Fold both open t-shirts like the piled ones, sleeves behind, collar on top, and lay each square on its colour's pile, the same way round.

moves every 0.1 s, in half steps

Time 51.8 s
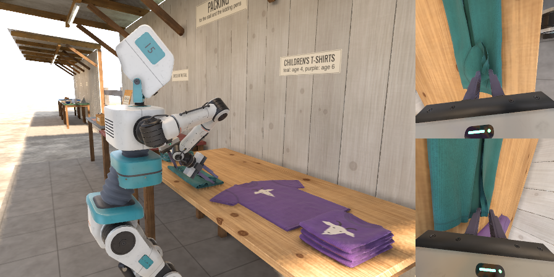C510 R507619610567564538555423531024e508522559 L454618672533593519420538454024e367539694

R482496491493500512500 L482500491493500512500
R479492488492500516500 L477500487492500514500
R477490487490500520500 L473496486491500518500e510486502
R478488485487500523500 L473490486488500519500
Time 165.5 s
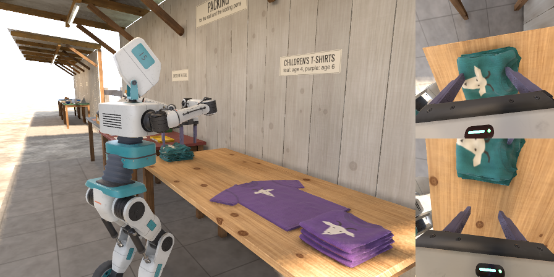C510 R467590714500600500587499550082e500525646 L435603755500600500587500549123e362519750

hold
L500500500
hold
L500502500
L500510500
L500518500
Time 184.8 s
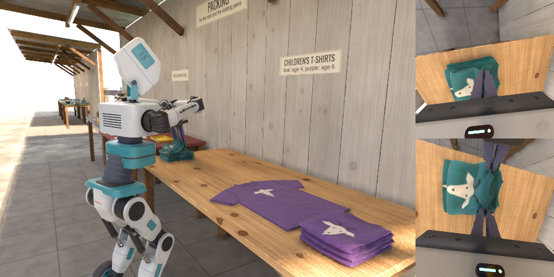C510 R455592741518596521584474547008e482524663 L439592769527596506583474549005e346522752

hold
hold
R500500500500500500527 L502500501
hold
L500500500
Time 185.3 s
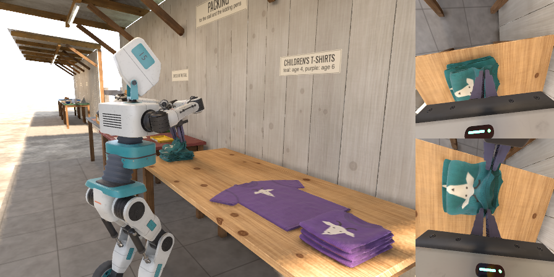C510 R455592742518596521584474547008e481524663 L439592769527596506583474549005e347521752

hold
hold
hold
hold
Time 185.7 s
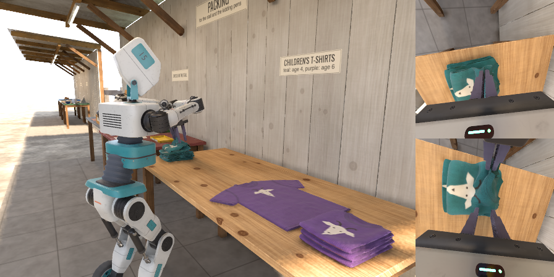C510 R455592742518596521584474547035e481524663 L439592769527596506583474549005e347521752

hold
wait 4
R500498500
R505492498499500504500
R512486496496500509500
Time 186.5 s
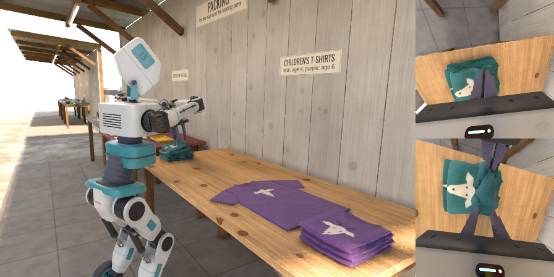C510 R455591741516597520585476547035e482523663 L439592769527596506583474549005e347521752

R519478494492500514500
R524474492492498516500
R528474487494498515500
R532476484497500514500
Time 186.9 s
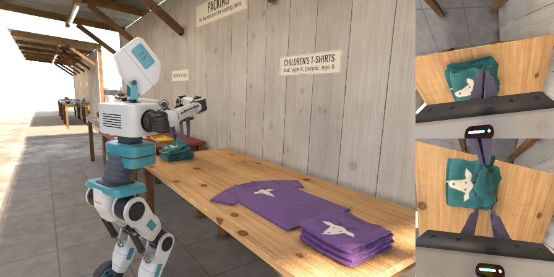C510 R461585739505599515587488549035e486523660 L439592769527596506583474549005e347521752

R532476482497500514500
R534478479498498512500
R535480475499498513500
R533482474500500511500
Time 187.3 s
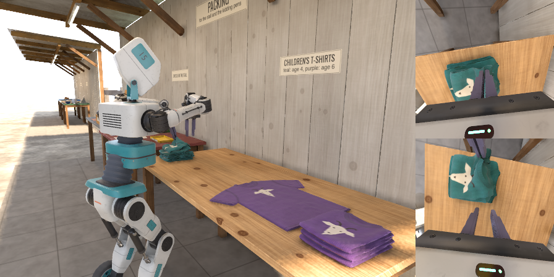C510 R469580734495599514587497550035e493524654 L439592769527596506583474549005e347522752

R529488479502500507500
R518492486500500504500
hold
R503500499500500500500
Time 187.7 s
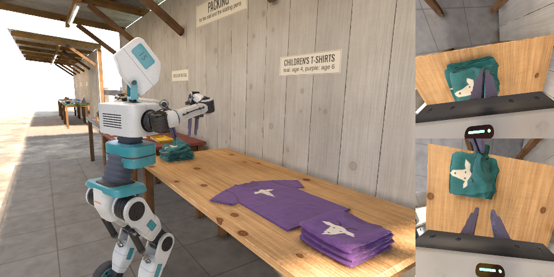C510 R472579731492599515587500550035e497524650 L439592769527596506583474549005e347521752

hold
hold
hold
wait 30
L497492497501500503500
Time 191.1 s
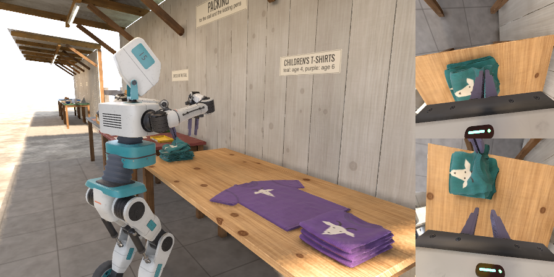C510 R472579731492599515587500550035e497524649 L439592769527596506583474549005e347521752

L489482494500500504500
L485472490498500506500e498480495
L478468485497500507500e496478494
L475466482496500509500e494478493
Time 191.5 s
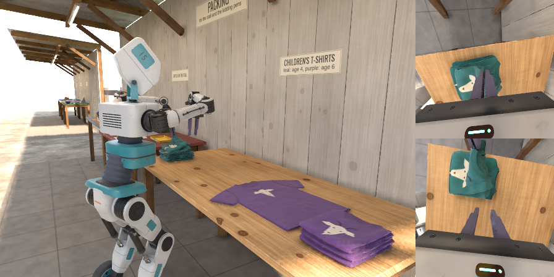C510 R472579732492599515587500550035e497524649 L435587767523597505584478549005e346518751

L470466482496500509500
L467468481496502509500
L465472478497500507500
L464476476497500507500
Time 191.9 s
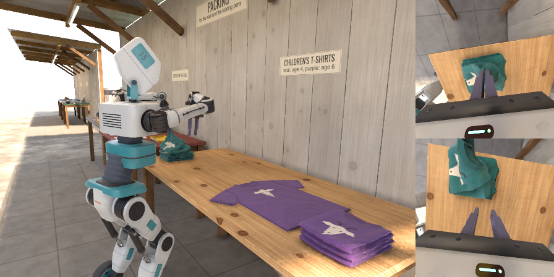C510 R472579731492599515587500550035e497524649 L428580763517599503585484550005e343514750

L462476477496500509500
L462478477497500507500
L464482478498500506500
L468488482498500506500
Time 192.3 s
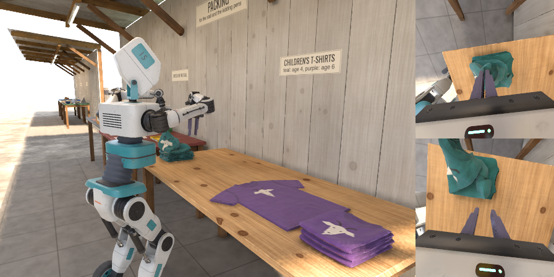C510 R472579731492599515587500550035e497524649 L420575757512599501586489550005e337512749

L477494487
L489498494
L497498497499500502500
hold
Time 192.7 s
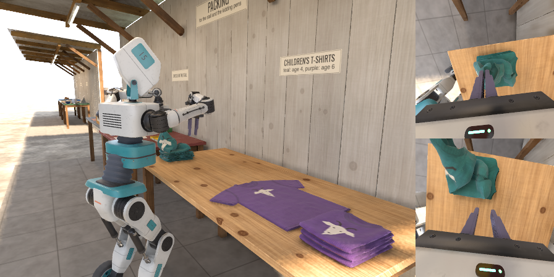C510 R472579731492599515587500550035e497524649 L417574755510600500586491550005e336512748

hold
hold
L501502503
L509502505501500498500
L515504510
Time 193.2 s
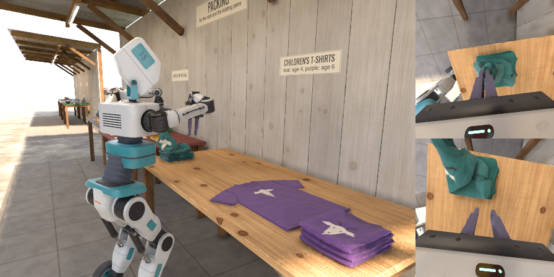C510 R472579731492599515587500550035e497524649 L418574756510599500586491550005e336512748

L523506513501500496500
L530508518503500493500
L536512522504500491500
L542516525506500489500
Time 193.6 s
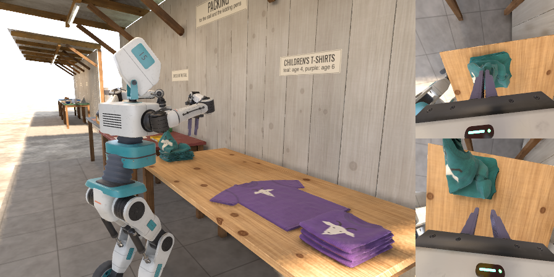C510 R472579731492599515587500550035e497524649 L424576760514599502586486550005e340513749

L543518523507500488500
L541518522507500488500
L537522521507500488500e507508503
L535526520509500486500e501508503
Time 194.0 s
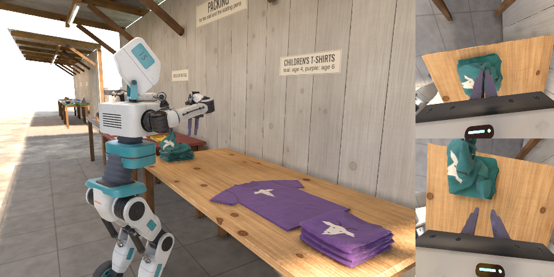C510 R472579731492599515587500550035e497524649 L433581765523597507584477549005e343515750

L533530515510500485500e497512503
L531532514510500485500
L530534516510498485500
L529534513510498485500
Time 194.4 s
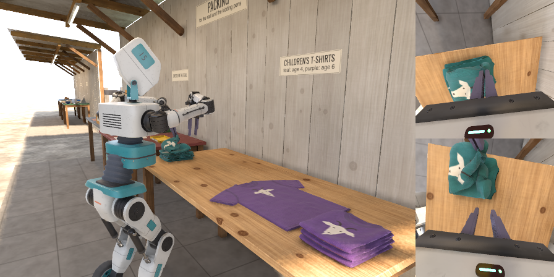C510 R472579731492599515587500550035e497524649 L440588768534593514581464547005e343518751

L528538511509500486500
L527538513511500489500
L524534511510500491500
L521528508507500492500
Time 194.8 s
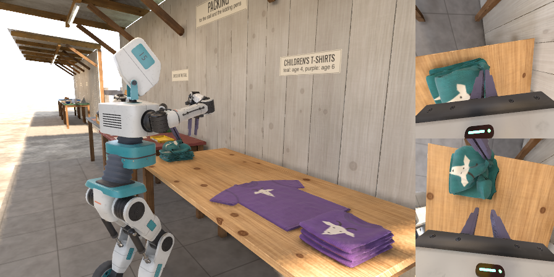C510 R472579732492599515587500550035e497524649 L446596771541589521577454544005e345522752

L516524504507498494500
L511518504
L506508502503500499500
hold
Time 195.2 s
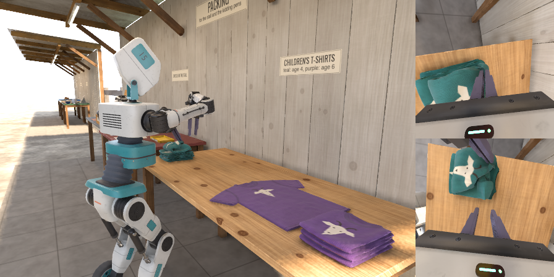C510 R472579731492599515587500550035e497524649 L449600772543587525575450543005e346524753

L500500500
L500500500
R500500500500500500513 L500500500500500500540
L500500500500500500540
L500500500500500500540
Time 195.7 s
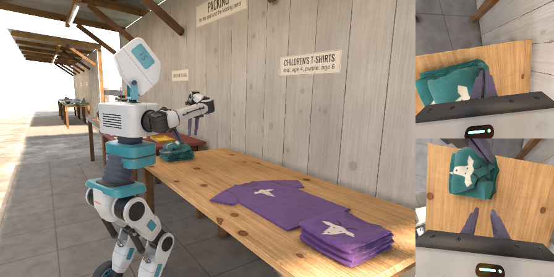C510 R472579731492599515587500550046e497524649 L449600772543587525575450543007e346524753

L500500500500500500540
L500500500500500500531
hold
hold
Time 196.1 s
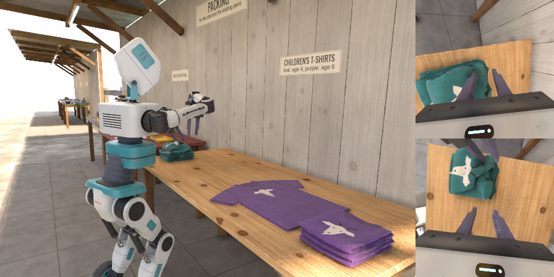C510 R472579731492599515587500550048e497524649 L449600772543587525575450543045e346524753

hold
hold
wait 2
R498502499 L499494502497500501500
R496502499 L501484503497500503500
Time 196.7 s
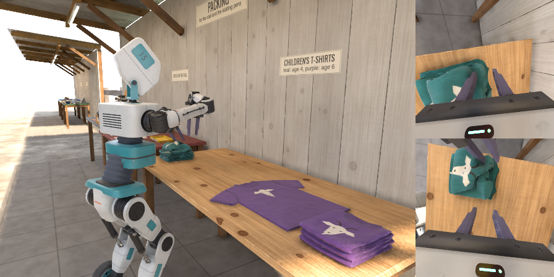C510 R472579731492599515587500550048e497524649 L449599772543587524576451543048e346524753

R492504499 L501476503495500507500
R487506499 L501472503492500510500
R479510499499500497500 L499472502489500511500
R471512498 L497474501489500513500
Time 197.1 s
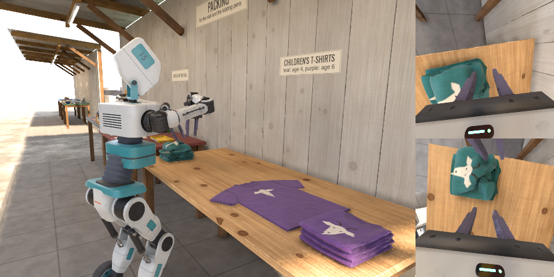C510 R469581731493599515587499550048e496524650 L449593772537591519579458546048e350522752

R460512500500500496500 L488482498487502512500
R451514499498500495500 L476490489487502512500
R439514498498500495500 L458496482486502514500
R432516498498500495500 L445496475486502514500e479488499
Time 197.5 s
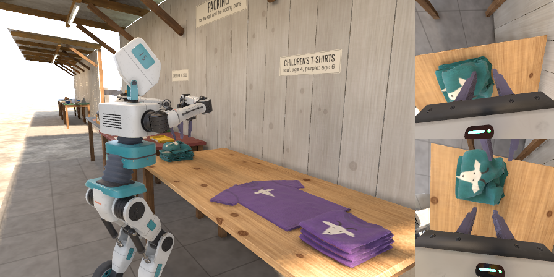C510 R458584731496599514587497549048e493524654 L443591770528596509583471548048e351521752

R432518498498500493500 L441496469489500513500
R436520495 L441498469491500512500
R445520494500500496500 L447502471492500510500
R453522495500500496500 L454506474494500511500
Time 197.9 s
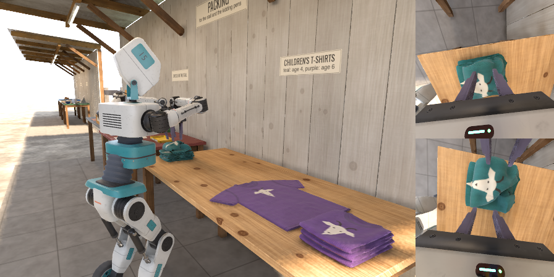C510 R444588730501599513587493549048e487523659 L431590763520598501585482550048e343519751

R459524495500500496500 L460512476495500509500
R466526494 L464518478495500507500
R472526496501500498500 L467520481496502505500
R480522497 L474520484499502504500
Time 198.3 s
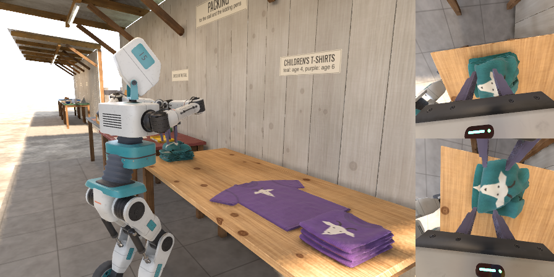C510 R436594729504599513587491549048e483525663 L422594758515599498586488550048e338520751

R484516496 L481516488499500504500
R491512496500502500500 L486512491
R496508499 L493508495
hold
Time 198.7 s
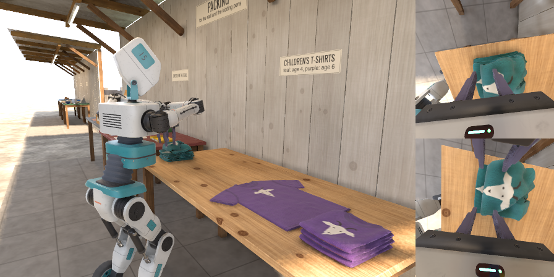C510 R434596728504599513587490549048e482526664 L419596756513599498586490550048e336521751

hold
hold
R500506500 L500506500
R499512502501498498500 L500512500
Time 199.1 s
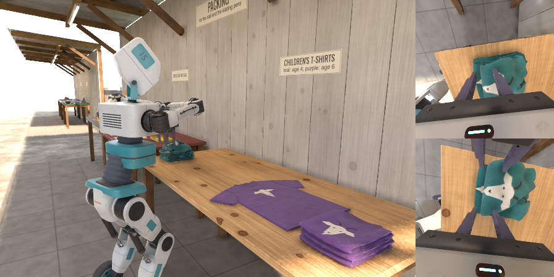C510 R434597728504599513587490549048e482526664 L419597756513599498586490550048e336521751

R501518503 L499518502
R499520502 L499520502
R499522504 L499522502
R500522504 L499522502
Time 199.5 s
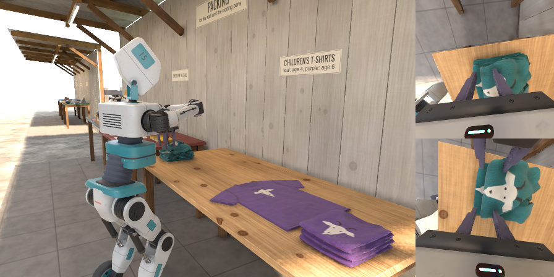C510 R434602729505599513586489549048e481528664 L419602757513599497586490550048e336523752

R501520503 L499520502
R499514502 L500514500
R499506502 L500508500
R500502500
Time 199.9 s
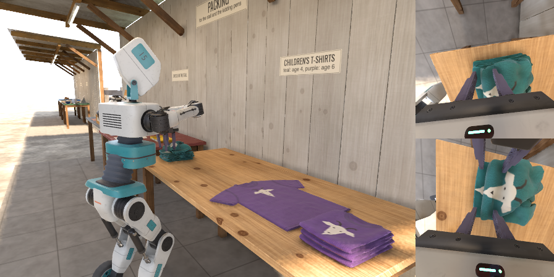C510 R434605729505599513586489549048e481530665 L419605757513599498586490550048e336524752

hold
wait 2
R500504500 L500504500
R500510500 L500510500
R499514502 L500510500
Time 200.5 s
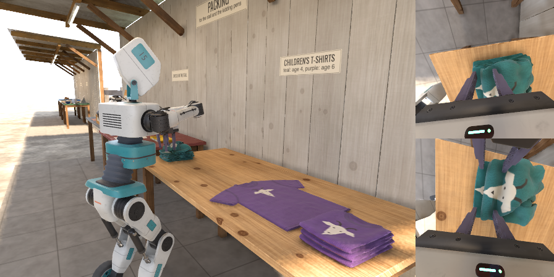C510 R434606729505599513586489549048e481531665 L419606757513599498586490550048e336525752

R499514502 L500508500
hold
L500504500
R500502500
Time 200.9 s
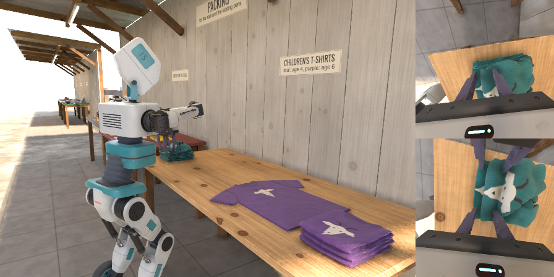C510 R434607729505599513586489549048e481531665 L419607757513599498586489550048e337525752

R500504500498500499500 L500504500
L500506500
R500504500 L500506500
hold
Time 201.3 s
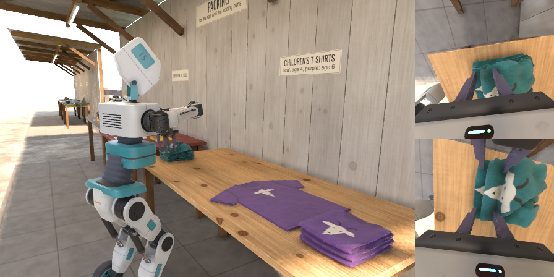C510 R434608729505599513586489549048e481531665 L419607757514599498586489550048e337525752

R500504500 L500506500
R500504500
hold
R501506503 L500506500
hold
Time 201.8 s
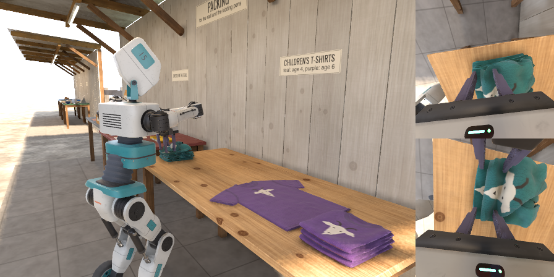C510 R434608729506599513586489549048e481532666 L419607757514599498586489550048e337525752

R500504500
L500506500
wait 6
R500504500499500502460 L500506500499500502460
R500504500499500502460 L500506500499500502460
R500504500499500502460 L500506500499500502460
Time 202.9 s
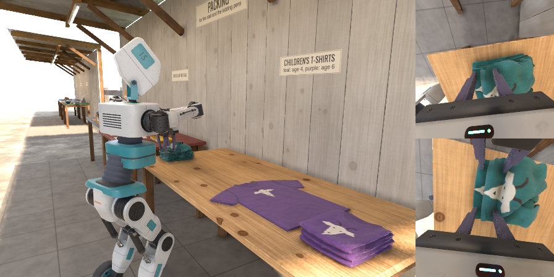C510 R434608729505599513586489549045e481532665 L419608757514599498586489550048e337525752

hold
R498504499500500500490
R496506499499500502493 L496506499499500502490
R500508500497500501495 L496508499499500502493
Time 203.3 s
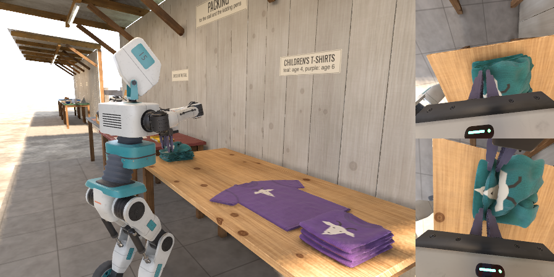C510 R434608729505599513586489549013e481532665 L420607757514599499586489550009e337525752

R500506500497500501495
R502506501500500500490 L499508497497500501500
R501506498500500500495 L502506501498500499490
R501506498 L502506501500500500490
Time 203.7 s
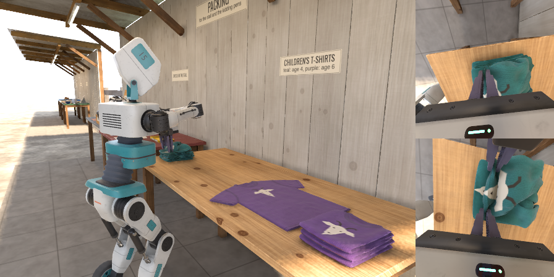C510 R434608729505599513586489549010e481532665 L420607757514599498586488550008e337526752

L499508497499500502495
hold
L498508499499500502494
L500506500499500502493
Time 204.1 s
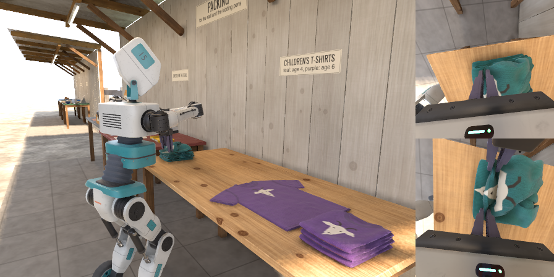C510 R434608729505599514586489549008e481532665 L420607757514599499586488550007e337525752

hold
L497510497
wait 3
R500508500 L498508499
hold
hold
R501506498
hold
hold
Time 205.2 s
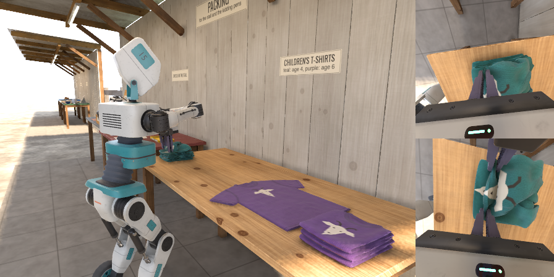C510 R434608729505599514586489549008e481532665 L420607757514599498586489550008e337525752

hold
R502508501
hold
hold
R501506498
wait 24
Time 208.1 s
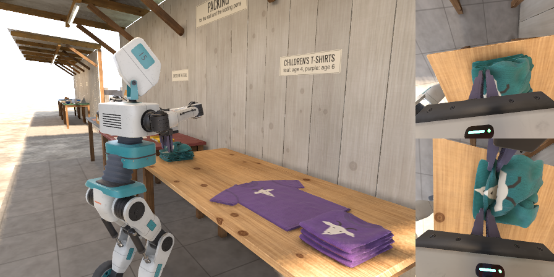C510 R434608729505599514586489549008e481532665 L420607757514599498586489550008e337525752

R502494501497504501500 L499498497497506501500
R504480501497508501500 L499484497497508501500
R506470502 L502474501
R507464503499500502500 L504466501
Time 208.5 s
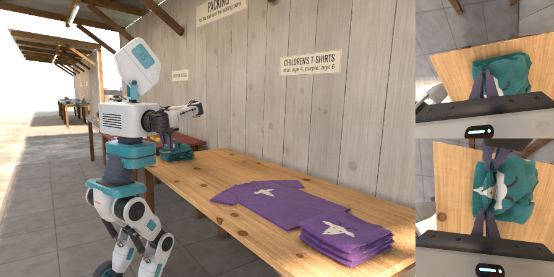C510 R435603730505599512588490546007e481530665 L420603757513599497588490547008e337525752

R509460504499496502500 L506458502500498500500
R511454504500496500500 L509452505500496500500
R513448505 L509448505
R516442508500498500500 L512444507500498500500
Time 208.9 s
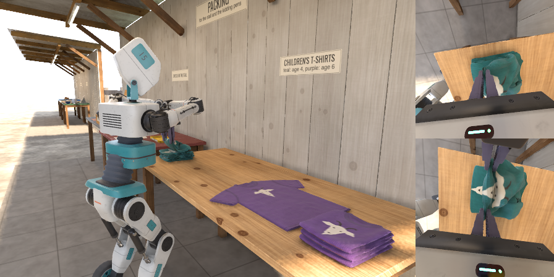C510 R437592731504599512587490549007e481525664 L422592758513599497587490549008e338521751

R518442509499498497500 L516442508
R519442512 L520442510501498498500
R519444512501500496500 L522442510501500496500
R523444513504500495500 L523442513504500495500
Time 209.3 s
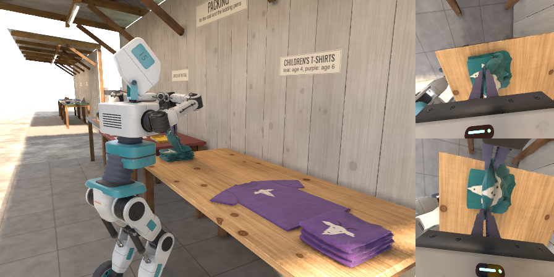C510 R442579733506599513586488549007e480519663 L426579760515599498586488549008e341516750

R527444514505500493500 L527444514504500495500e516474491
R528446515503500493500 L528446515505500493500e518474492
R528448515503502493500 L530448516505500493500
R530450518505502493500 L530452518503500493500
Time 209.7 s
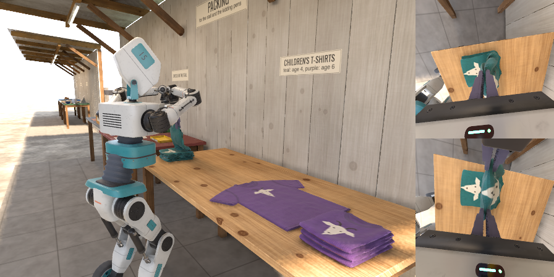C510 R448567737511598515586483548007e478513662 L432567764520598501585483549008e345511749

R532454517505500493500 L532454518503500493500
R534458517505500493500 L532458518505498493500
R535460520505500493500 L536460518505498493500
R537462521505500493500 L537462521505500493500
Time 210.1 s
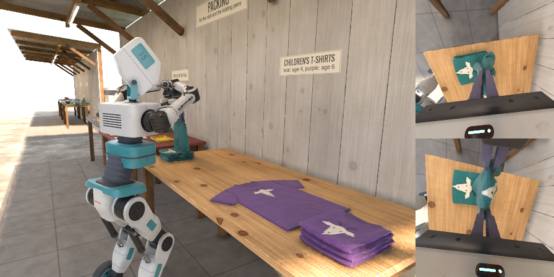C510 R456557741516597519585477548007e475509662 L440557768525597503584477549008e351508747

R541464522504500491500 L538464523505500491500
R543466523504502491500 L540466524505500491500
R539470521505502491500 L539470521505500493500
R535476520505500493500 L538476519505498493500
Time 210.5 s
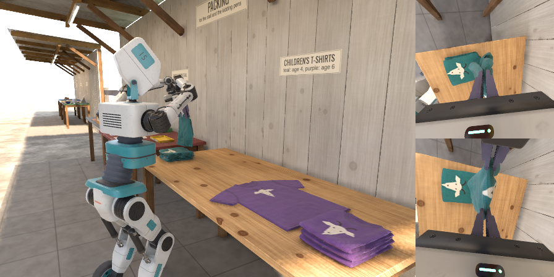C510 R465550746522595521584471546007e472507662 L449550773530595506583471548008e359506745

R532478518505500493500 L532480518505498493500
R526482516 L526484516504500495500
R521488512502500494500 L521488512501500496500
R518492509 L516492508501500496500
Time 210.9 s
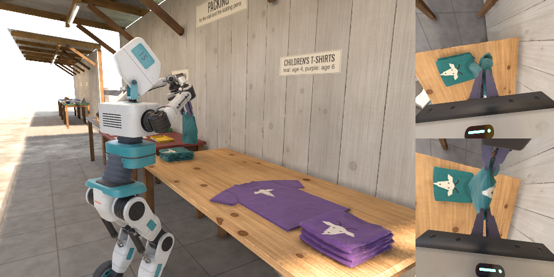C510 R470547749525594523583467546007e469506663 L454547776533594508581468548008e365506744

L509496505
R502498501
R500500500
hold
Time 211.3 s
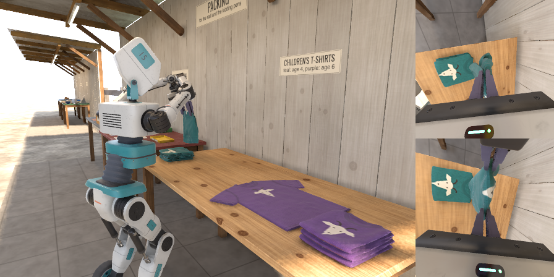C510 R471546749525594523582467546007e468506664 L455547776533594509581467548008e366506743

hold
R507502505503498499500 L507498505503498499500
R512502507505498498500 L514498508503496497500
R518502509506498496500 L520500510504498495500
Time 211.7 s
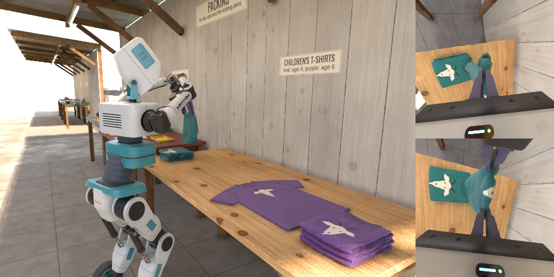C510 R473547750526593526582465546007e470506663 L457546778535593511580465549008e367506743

R521502512505500493500 L521502512505500493500
R524504516503502493500 L522504515503500493500
R526506516505502493500 L526504516503500493500
R527508514505500491500 L528508517505500493500
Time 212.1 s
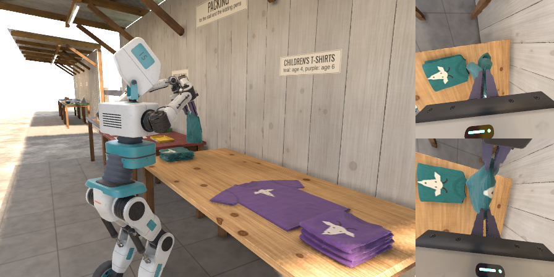C510 R478548754531591528580459544007e470507664 L462547781539591513578459548008e369507743

R527510514505500491500 L528510515505500491500
R523514513505502493500 L525514514505500491500
R519516512505502493500 L520518514505500493500
R514524508503500493500 L514524509503500493500
